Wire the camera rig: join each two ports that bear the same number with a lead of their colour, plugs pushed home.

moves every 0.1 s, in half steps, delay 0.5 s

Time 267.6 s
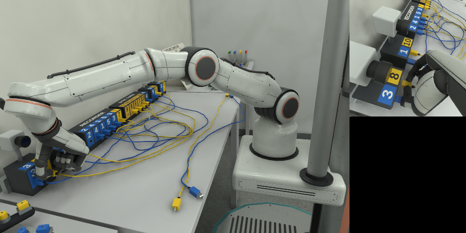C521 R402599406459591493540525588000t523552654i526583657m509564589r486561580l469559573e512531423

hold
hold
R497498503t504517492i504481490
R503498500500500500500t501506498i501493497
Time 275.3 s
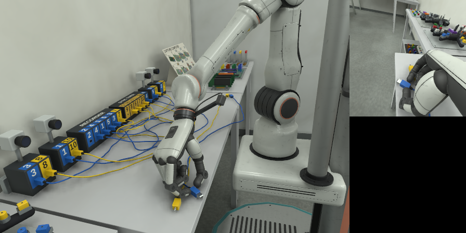C521 R504607386526593474429500429007t524546654i525587657m509561605r486557594l470555585e583486457

Rt500504500i501495500
Rt500499500i500499499
Rt501502498i501496497m500500498r500501498l500500498
Rt501506497i501493496m500499495r500500496l501500496
Rt501508496i501492496r500500496
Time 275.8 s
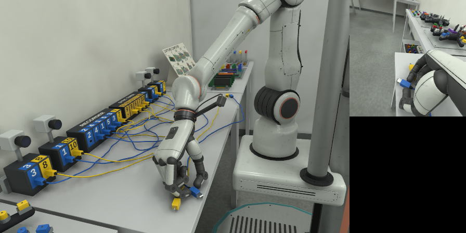C521 R504607386526593474429500429006t524547654i525587657m509561605r486557594l470555585e583486457

Rt501508497m500500495r499500496l501501496
Ri501493497m500500495r499500496l501501496
Rr500500496
Rm500500496r500501496l500501497
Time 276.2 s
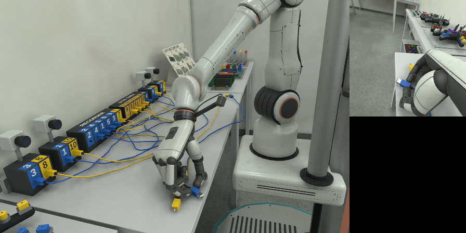C521 R504607386526593474429500429002t525549654i526583656m509561605r486557593l470555584e583486457

R499488501t501510496i502490495m500500496r500501496l500501497
R496466504t501511496i502489495m500500496r500501496l500501497
R488446513500506500500m500501496r500501497l500501497
R477436525500516500500i502488495r499501497
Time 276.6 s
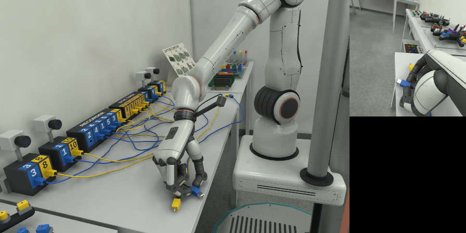C521 R504607386526593474429500429000t525550653i526582656m509561598r486557588l470556579e583486457

R469444534500526500500
R468464536500532500500t502511495m500502499r499502499l500501499
R466484534500536500500
R469496534500538500500
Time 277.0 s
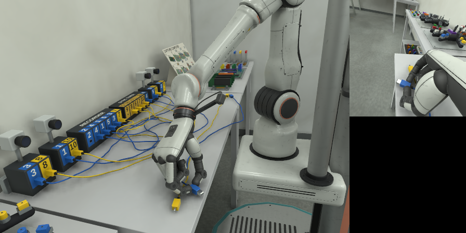C521 R503604387526593473429500429000t524551654i526582656m509561593r486558583l470558575e585486458

R469500534501536501500r500502499
R469498534501538501500
R469500534501538501500
R471500533501538501500
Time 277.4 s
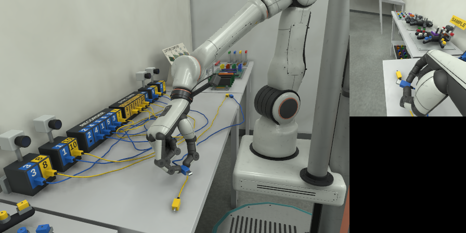C521 R497593392521593469418500443000t524550654i526582657m509563590r486559580l469559573e595487460

R471502533501536501500
R473502530501534501500
R473502527503532500500
R476500524504528501500
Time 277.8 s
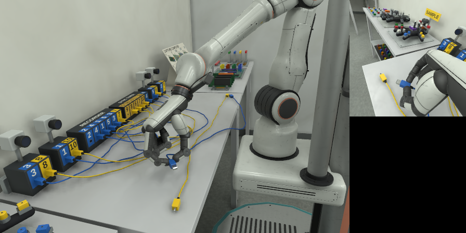C521 R490592399512592464405500468001t524550654i526582657m509564589r486561580l469559572e600488462

R476500524503528503500
R479500524501526501500
R479500524501526501500
R477500525503528500500
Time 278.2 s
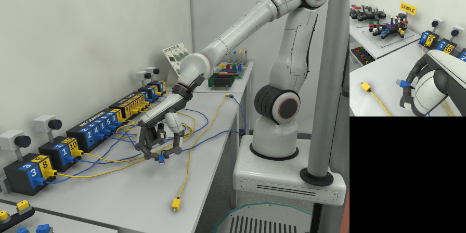C521 R483593406502592462400500495001t524550654i526582657m509564589r486561579l469559572e602489463

R474500525501530499500
R472500528500534500500
R469500531503536500500
R468500530503538500500
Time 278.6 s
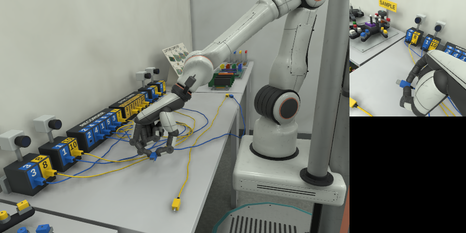C521 R477593411494593463401500515001t524550654i526582657m509564589r486561579l469559572e601489463

R468500530503538500500
R468500530503538500500
R468500530503538500500
R469502529503538500500
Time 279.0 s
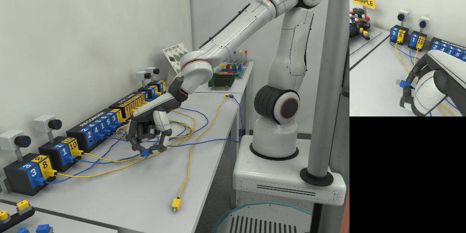C521 R471593416487593465407501537001t524550654i526582657m509564589r486561579l469559572e598488463

R469502529503538500500
R468502530501538499500
R468502530501538499500
R470502530501538499500
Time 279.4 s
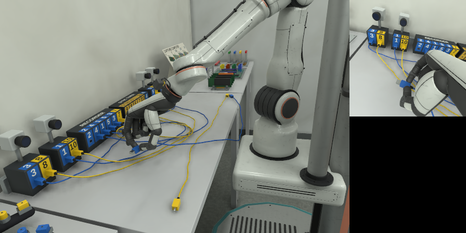C521 R464592423478593471421501562001t524550654i526582657m509564589r486561579l469559572e591487461

R469502529501536499500
R468502530503536497500
R468502530503538497500
R469500529501538499500
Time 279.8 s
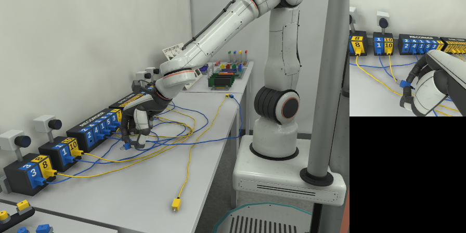C521 R456592430471593478442501581001t524550654i526582657m509564589r486561579l469559572e581486456

R466500529503538500500
R465502530503536500500
R462504530501536499500
R459508531501536499500
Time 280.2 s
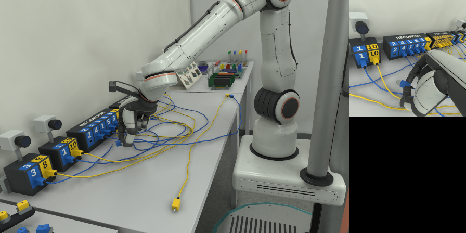C521 R449592437468594487466501594001t524550654i526582657m509564589r486561579l469559572e569487451

R455512529501536499500
R451518531500534500500
R452520527500530500500
R459522522501524501500
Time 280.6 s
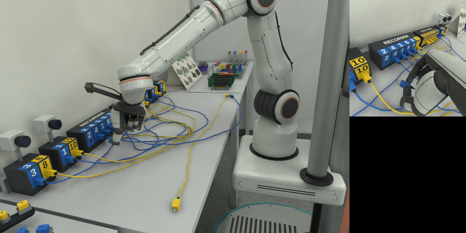C521 R441593443467594498494500600001t524550654i526582657m509564589r486561579l469559572e556491446

R471516514501514501500
R489506506
R499496501500500503500
hold
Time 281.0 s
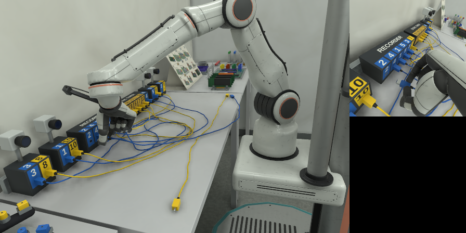C521 R431595450469595507521500598001t524550654i526582657m509564589r486561579l469559572e540498442

hold
hold
hold
R504496501
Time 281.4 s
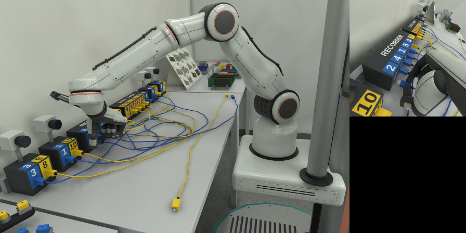C521 R425599453471595511533499594001t524550654i526582657m509564589r486561579l469559572e530505441

hold
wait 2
R499498501501506499500
R496498502501510499500
R495500503500508500500
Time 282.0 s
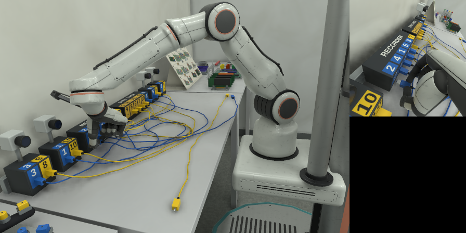C521 R425599453470595511533499595001t524550654i526582657m509564589r486561579l469559572e530505441

R496498504
R496498504
R493498505
R493498505
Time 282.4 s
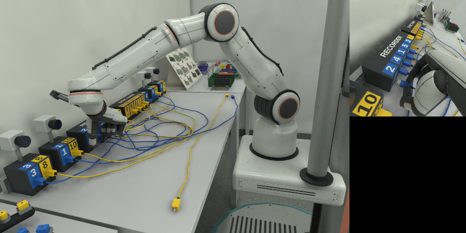C521 R425599453471595512535499594001t524550654i526582657m509564589r486561579l469559572e530505441

R495496503
R493498505
R489498506t503511495
hold
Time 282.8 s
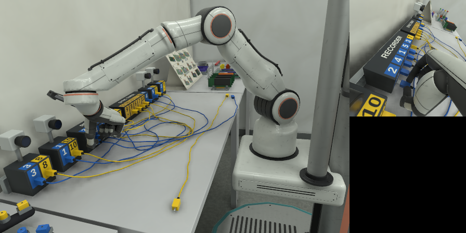C521 R423599454471595513537499593001t524550654i526582657m509564589r486561579l469559572e527507441

R493502505
R495502503500498500500
hold
Rt502509497i501491496
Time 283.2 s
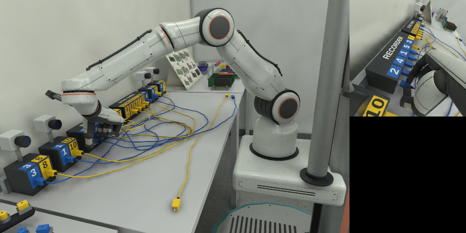C521 R422598454471595513538499593001t524550654i526582657m509564589r486561579l469559572e526508441

R499500501t501503499i501497499
R501498501500500500500t500499500i500501500
Rt500498500i500501500
R503500500t500498500i500502500
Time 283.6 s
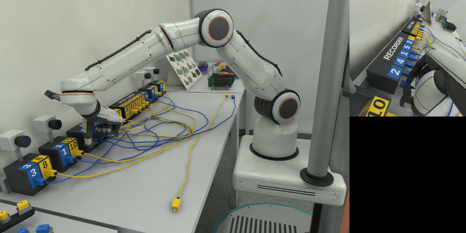C521 R421598454471595514538498592001t524550654i526582657m509564589r486561579l469559572e526508440

R514500496503498500500t500498500i500502500
R525502490507496501500t500497500i499504500
R525502490510494504500t500498500
R518504492510494504500t500500499i500501500
Rt500501500i500501500m500499504r500499502l500499502
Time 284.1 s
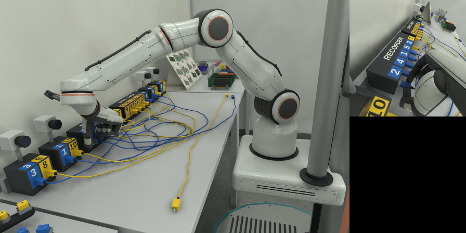C521 R421598454471595514539498592004t524548654i525583657m509564589r486561579l469559572e526508440

R503500500t500500501m500499508r500500505l500500504
Rm500499508r500498505l501498505
Rm500500509r500497509l501497508
Rm500500503
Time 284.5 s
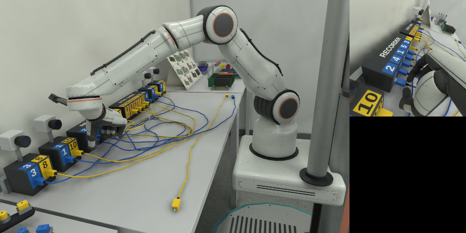C521 R425599453469593518535493593008t524546654i525587657m509564589r486561579l469559572e528507439

R504498504m500500503r500501505l500500504
R506498508m500500503r500500503l501500502
Rm500499505l501500502
Rm499500503r500499502
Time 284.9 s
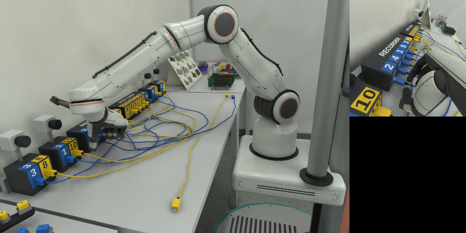C521 R425599453469593520535492593008t524546655i525588657m509562598r486559585l469558577e529506439

hold
Rm500500501
Rt500503500i500496500
Rt500505500i500494500
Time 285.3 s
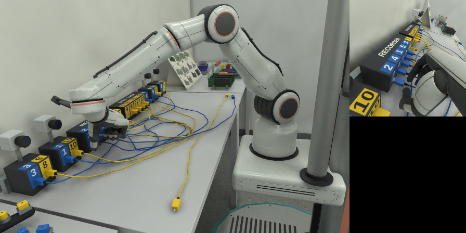C521 R426600453469593520535492593008t524546655i525588657m509562603r486558592l469556583e529506439

hold
Rt500503500i501494500
Rt500503500i501494500
Rt500503500i501494500
Rt500504500i500494499
Rt500504500i500496499
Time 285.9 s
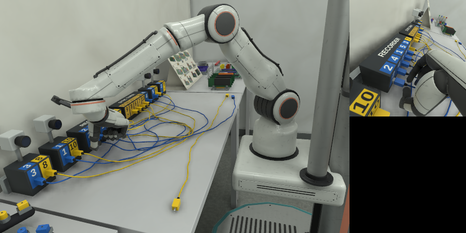C521 R426599453469593520535492593003t524549655i525585657m509561605r486558593l470556584e529506439

Rt500504499
Rt500500499
Rt501507496i502491495m500500498r500500498l501500499
Rt502515491i503484490m500499495r500500496l501500496
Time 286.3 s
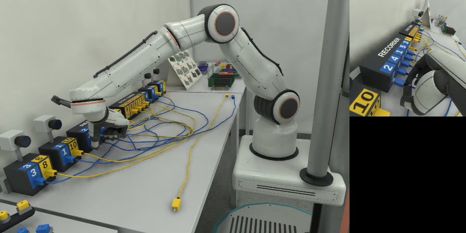C521 R426599453469593520535492593000t524553655i526578658m509561605r486558593l470556584e529506439

Rt504522488i505479486r500500496
R493496505t503521488m500500495r500500496l501501496
R485494505i503478485m500500495r500500496l501501496
R481494507t505521488m500500495r500501496
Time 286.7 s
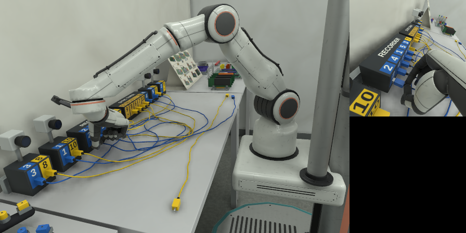C521 R426599453469593520535492593000t524555655i526576657m509561605r486558593l470556584e529506439

R478496510m500500496r500501496l500501497
R482498508m500500496r500501496l500501497
Rm500500496r499501496l500501497
hold
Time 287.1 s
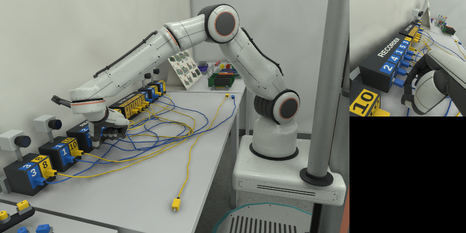C521 R426599454469593520535492593000t523556654i526576657m509561600r486557589l470556580e529506439

Rt506521488m500501497r499502498l500501498
R486498506m500501499
R493498505t505514492i504485490m500501502r500500502l501500501
R500498500500500500500t503500498i500500496m500500506r500499505l500499505
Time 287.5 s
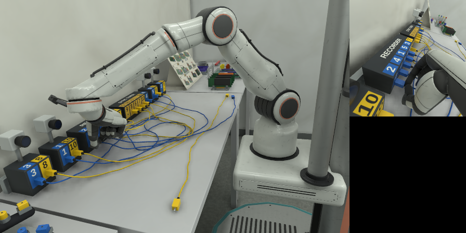C521 R424599454469593520536492593000t522556654i526576658m509561594r486558584l470558576e528507439

R500498500t503491500i499510499m499500512r500498511l502496508
R501498501t503489502i499512500l501497509
Rt501489502i499512501r500499507
Rt500496500i499504500m500500503
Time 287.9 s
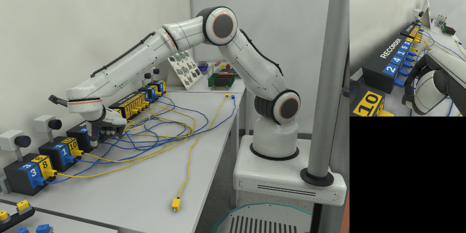C521 R424599454469593520535492593000t522556654i526576658m509562590r486560581l469559573e528507439

Rm500500503l500500501
Ri500498500
hold
Rt500501500
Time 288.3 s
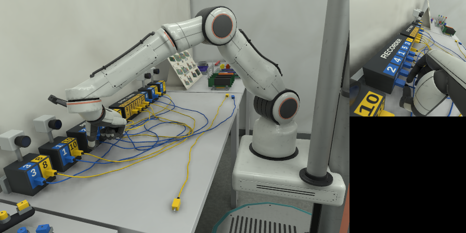C521 R424599454469593520536492593005t525547655i525586657m509562602r486558591l470555583e528507439

R507488498
R519472493
R534456483499494499500
R552448469499484499500
R560456457499474499500
R558476453497468500500
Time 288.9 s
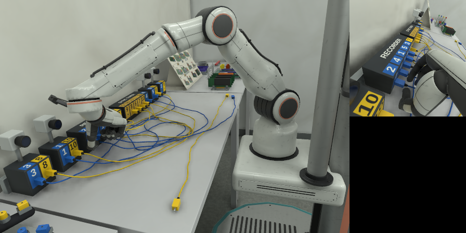C521 R424599454469593520536492593008t525545654i525588656m509561605r486557593l470555584e528507439

R551492452496464499500
R547498454497464497500
R547498454497464497500
R549500455496464496500
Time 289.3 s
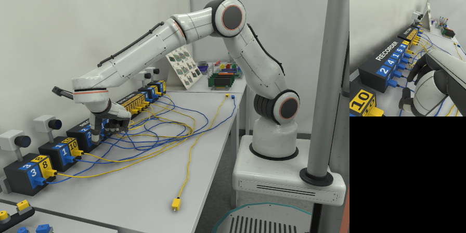C521 R431591450468593517530493595007t525546654i525588656m509561605r486557593l470555584e536501440

R549500455494462497500
R547498454496462499500
R547498454496464499500
R547500454496464499500
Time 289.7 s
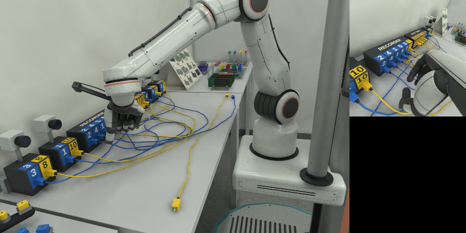C521 R442589439465594507504494600007t525546654i525588656m509561605r486557593l470555584e553492443

R546500455497462497500
R544498454496462496500
R544498454494462497500
R546500455494464497500
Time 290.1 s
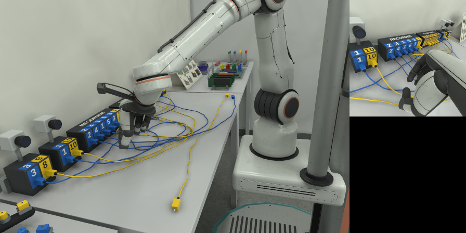C521 R452589428466594495476496597007t525546654i525588656m509561605r486557593l470555584e566488448

R544500454496464499500
R543500455496462499500
R544500454494462497500
R546502452494462497500
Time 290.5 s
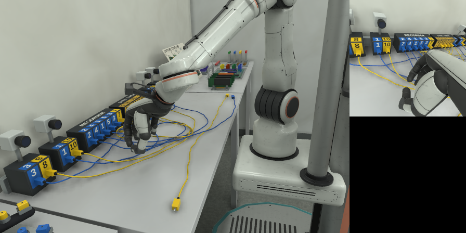C521 R462589417470594485450499587007t525546654i525588656m509561605r486557593l470555584e578486454

R547506451497462497500
R548514449497462497500
R549524445494464497500
R555534442494464497500
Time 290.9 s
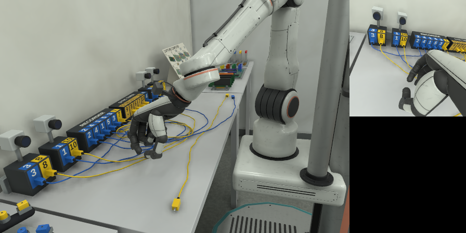C521 R472590406477594475428501570007t525546654i525588656m509561605r486557593l470555584e586486460

R551538446496470496500
R540536458497478497500
R526526475497486497500
R511512491
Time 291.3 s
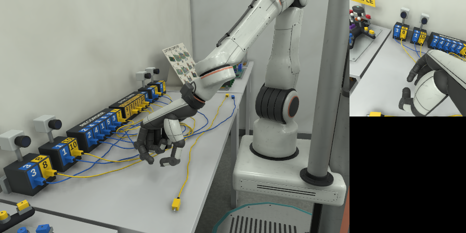C521 R483592395486594468412503547007t525546654i525588656m509561605r486557593l470555584e592487466

hold
hold
hold
R501498501
